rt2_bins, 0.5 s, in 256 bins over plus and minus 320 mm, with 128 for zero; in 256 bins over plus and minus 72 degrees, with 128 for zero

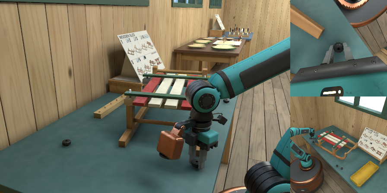R 312 102 21, 0 0 -100, -80 60 0, 29. Camera 275 813 482, 27 -91 -33, -96 -28 0

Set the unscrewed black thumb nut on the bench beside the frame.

0 128 128 127 128 128 128 144
